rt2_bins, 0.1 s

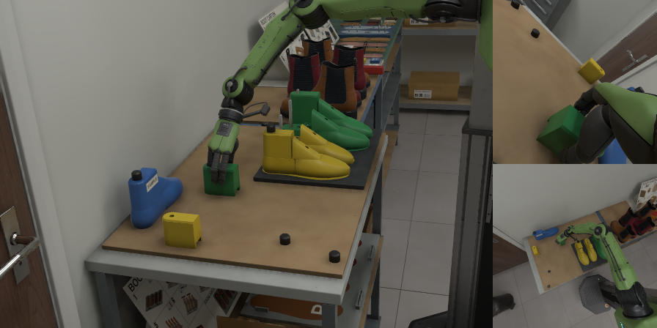R 327 -662 65, 3 -17 -99, 99 16 0, 58, tips 14 10 125, 23 83 126, 6 83 126, -10 40 66. Base. Camera 1586 101 746, -80 -44 -41, -46 89 -7

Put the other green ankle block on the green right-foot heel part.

0 128 128 128 128 128 128 103 129 129 128 128 127 128 128 127 128 128 128 128 128 128 128
